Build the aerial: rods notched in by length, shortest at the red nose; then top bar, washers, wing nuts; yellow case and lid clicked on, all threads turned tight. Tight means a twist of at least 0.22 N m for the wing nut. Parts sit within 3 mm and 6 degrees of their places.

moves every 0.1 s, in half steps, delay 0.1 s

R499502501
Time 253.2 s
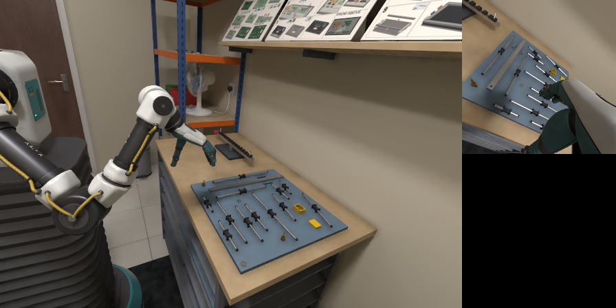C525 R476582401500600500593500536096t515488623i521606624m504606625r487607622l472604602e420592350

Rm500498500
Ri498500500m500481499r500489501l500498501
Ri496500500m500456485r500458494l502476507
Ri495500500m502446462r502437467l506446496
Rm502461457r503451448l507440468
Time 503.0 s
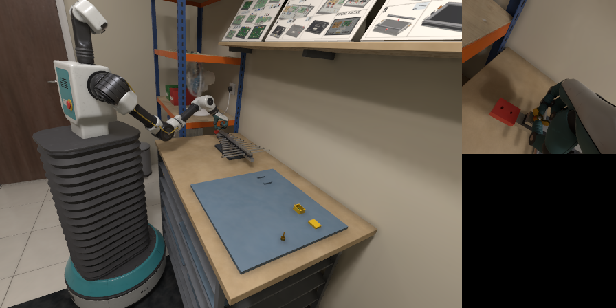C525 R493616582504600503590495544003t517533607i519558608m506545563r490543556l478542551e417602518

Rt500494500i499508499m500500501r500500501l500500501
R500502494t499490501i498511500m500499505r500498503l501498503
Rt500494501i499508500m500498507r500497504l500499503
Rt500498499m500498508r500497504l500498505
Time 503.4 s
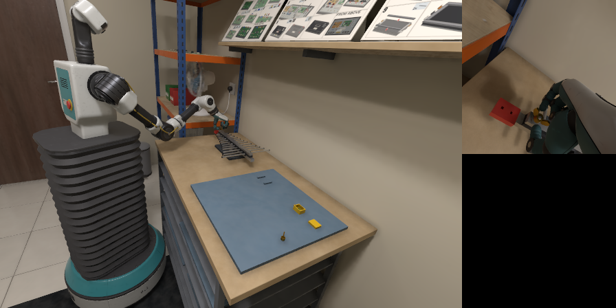C525 R493616582504600503590495544017t517524607i517568608m506544566r490542558l479541553e417602518

Rt500501499m500500506r500499506l500499504
Rm500500504l500500503
R500498497l501500502
R500488497r500500502
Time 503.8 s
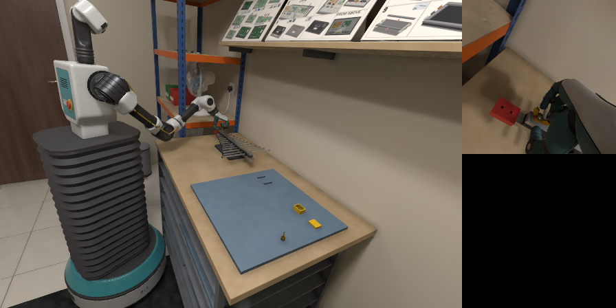C525 R493616582504600503590495544018t517524607i517570608m506543574r490540565l478540558e417602517

R500474497r500500501
R500462497499500504500l500500501
R499456499496500507500
R499462499
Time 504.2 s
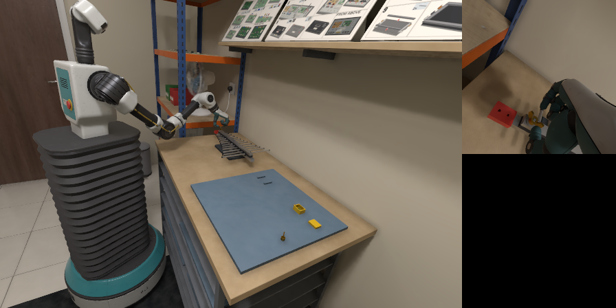C525 R493610582502600503590497544017t517524607i517570608m506543574r490540566l479539559e418601519

R497474500496500504500
hold
R500496497
hold
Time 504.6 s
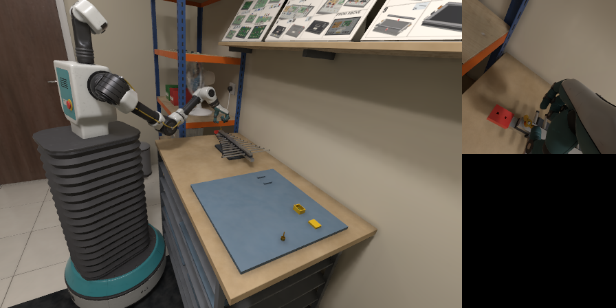C525 R492606582500600500590500544017t517524607i517570608m506543574r490540566l479539559e421596522

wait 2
Rt501497505i499505507
Rt501486515i497517516
Rt501475517i498529515
Rt498470510i500527506
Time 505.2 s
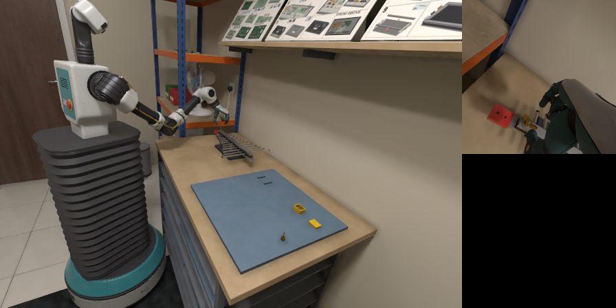C525 R492606582500600500590500544033t518515618i514583622m506543574r490540566l479539559e421596522

Rt497479502
Ri501506499
Rt499496499
hold
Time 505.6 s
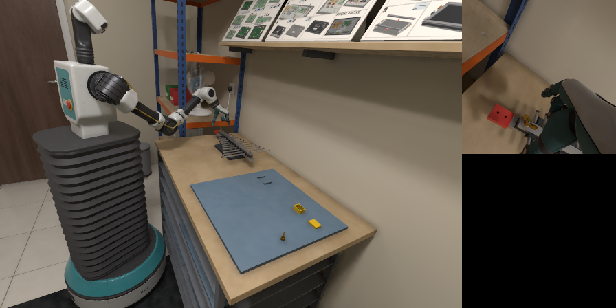C525 R492606582500600500590500544070t515489623i515606624m506543574r490540566l479539559e421596522

R500500494500496500500t500508501i500493502
R498500493500482500500t500513501i500488501
R498502490500468500500t500514501i500488500
R500502489500460500500i500492499
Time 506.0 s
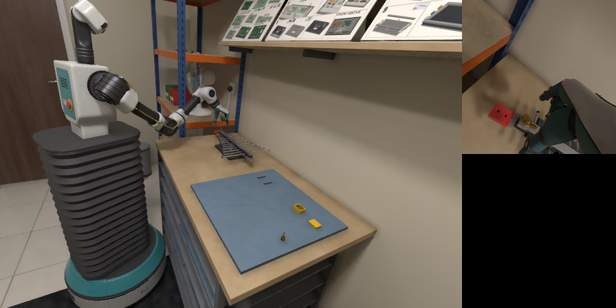C525 R492605582500600500586500551057t515497624i515594626m506543574r490540566l479539559e421597521

R500502489501460501500i500490499
R498500490501460501500t500503498i500488500
R498500490501460501500t500509499i500494500
R500500492501460499500t500511500i500495500
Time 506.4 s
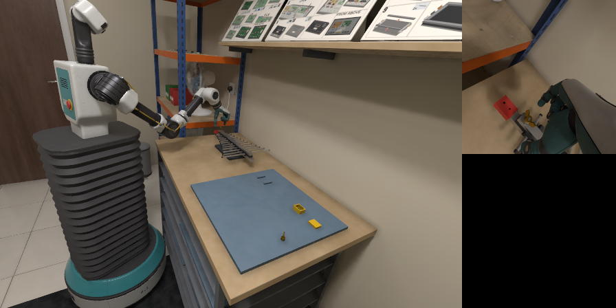C525 R492606581500600500568500573041t515506624i515580625m506543574r490540566l479539559e425598517

R498502490500460500500t500503500i500495500
R498502490500460500500i500499500
R498500490501460501500t500501500i500499500
R498500490501460501500t500507500i500495500m500500499r500501499l500500499
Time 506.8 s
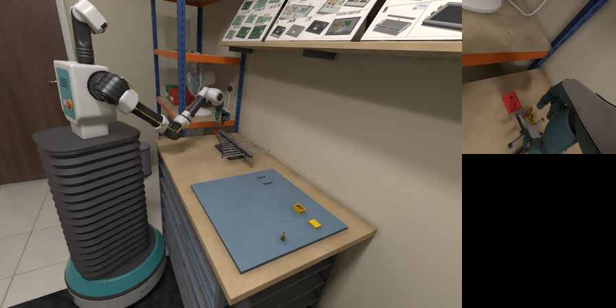C525 R491606579500600500545500589034t515511624i515577625m506543574r490540566l479539559e430598513

R500500489501458501500t500501500i499500500m500501500r500501500l500499500
R500500492501460501500t500502500i500502500r500500501
R498502490500460500500i500503500m500500501l500500501
R498502490500460500500
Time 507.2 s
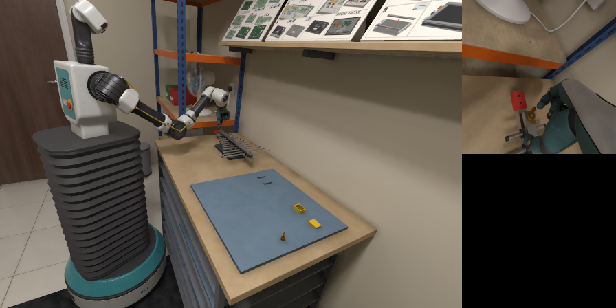C525 R491605578500600500518500598031t515515624i515577625m506544574r490540566l478539560e435596509

R498502490501460501500
R500504492501460501500
R500508492500460500500
R500508492500462500500
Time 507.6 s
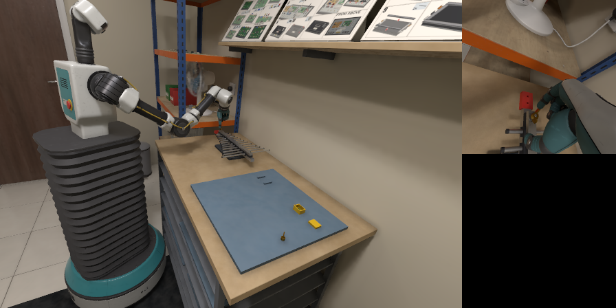C525 R491606577500600500489500599030t515516624i515577625m506544574r490540566l478539560e440592508

R498514493501470501500
R500524494501482501500
R500530497
R500520497
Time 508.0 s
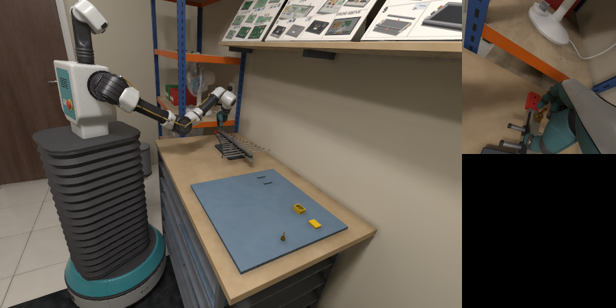C525 R491609577499600500471500596030t515516624i515577625m506544574r490540566l478539560e443589508

hold
hold
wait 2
R503502497
R504502501
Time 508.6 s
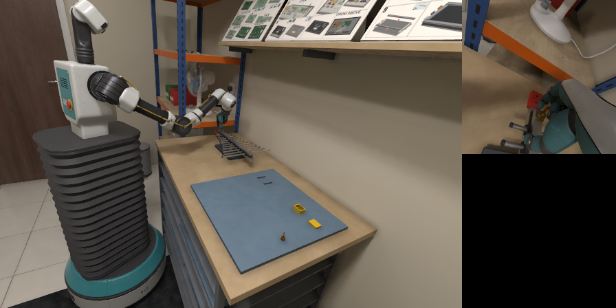C525 R491611577499600500472500596030t515516624i515577625m506544574r490540566l478539560e442590508

R507502504
R509500505
R510500504
R511500502
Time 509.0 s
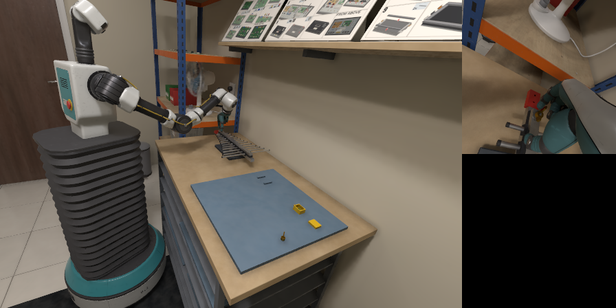C525 R492611578499600500472500596030t515516624i515577625m506544574r490540566l478539560e443588509

R511502500
R514502497i499501500
R514502497
R514502494
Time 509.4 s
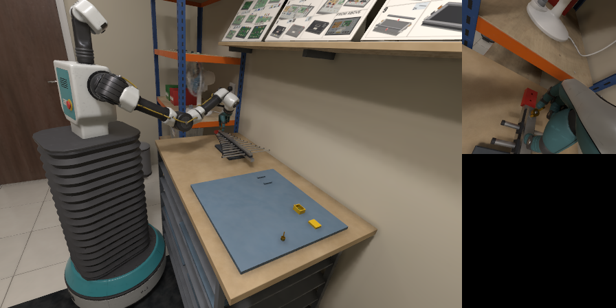C525 R494611579499600500471500596030t515516624i516577625m506544574r490540566l478539560e444585510

R512500492
R512500490
R511500488i499499500
R511502485i499498500
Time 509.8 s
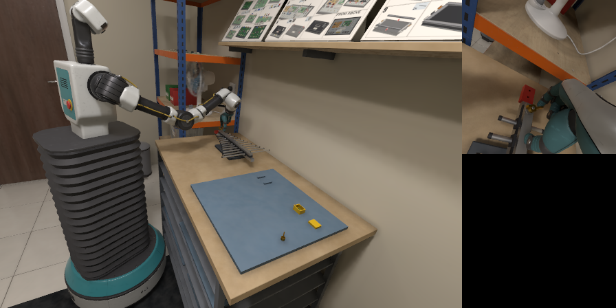C525 R497611578499600500471500596031t515516624i515580625m506544574r490540566l478539560e445583510

R509502484
R507502484i499496500
R505502483
R502502483i500495499
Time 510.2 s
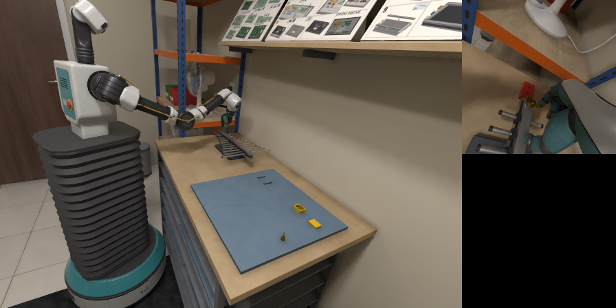C525 R498611576499600500472500596031t515516624i514580626m506544574r490540566l478539560e446583509

R499502483i501494499
R498502482
R495502482
R492502482i501494500
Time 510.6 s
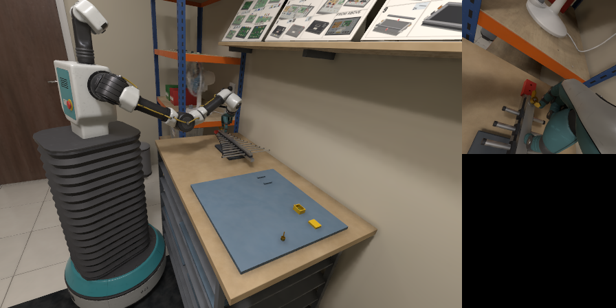C525 R498611574499600500472500596030t515516624i514579625m506544574r490540566l478539560e446585507

R491502483
R490502485
R488502486
R487502491i502496500
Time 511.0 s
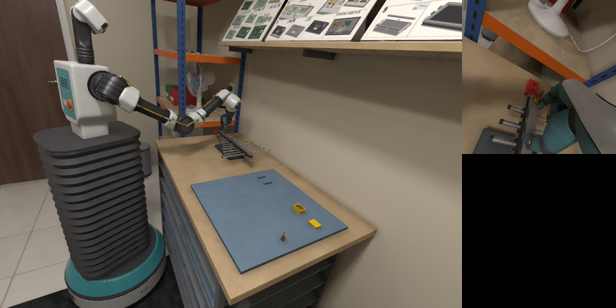C525 R497611572500600500472500596029t515516624i514576625m506543574r490540566l478539560e446587505

R486502492
R483504495i502498500
R484504496i501500500
R484504499
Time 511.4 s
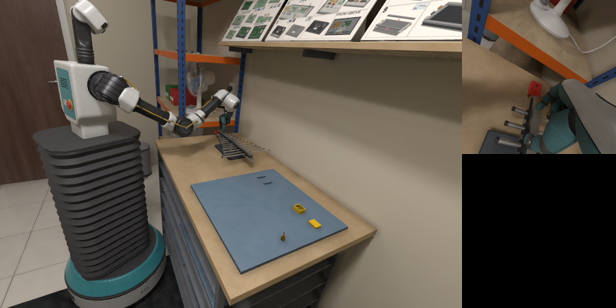C525 R495611571500600500472500596028t515516624i516573625m506543574r490540566l478539560e445590503

R485504502i500502500
R485504505i500503500
R486504506i500504500
R486504506i500505501
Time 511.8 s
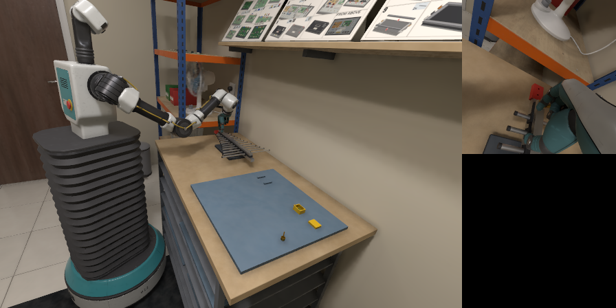C525 R493611572500600500472500596027t515516624i515573625m506543574r490540566l478539560e444591503

R489504506i500506501
R492502509i500506501
R495502512i500505500
R496502513i500505500
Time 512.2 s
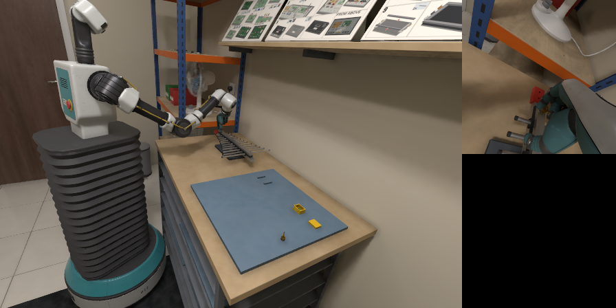C525 R491611573499600500472500596029t515516624i515576626m506543574r490540566l478539560e443592505

R498502511i500505500
R500502511i500505500
R503502508i499504500
R506500508
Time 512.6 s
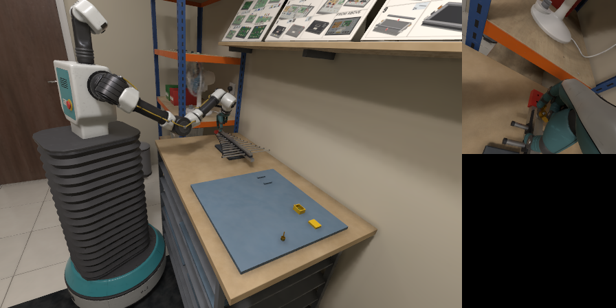C525 R491611576499600500472500596030t515516624i516579626m506543574r490540566l478539560e442590507

R507500507i499502500
R509502505
R510502504i499500499
R511502502
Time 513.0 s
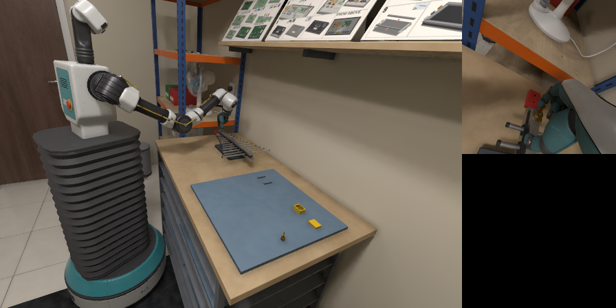C525 R492611578499600500472500596030t515516624i516579626m506543574r490540566l478539560e443588509

R511500500
R513500498i499501500
R514500497
R514502494
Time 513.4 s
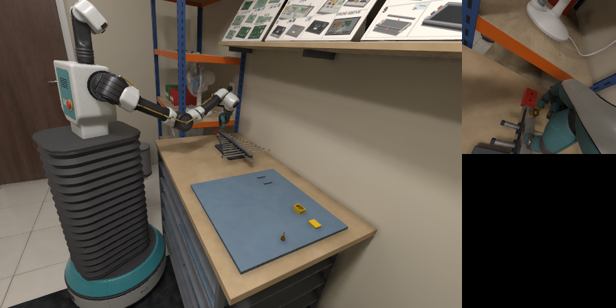C525 R494611579499600500471500596030t515516624i515579625m506543574r490540566l478539560e444585510

R512502490i499499500
R512502490i499498501
R511502488
R509502487i499497500
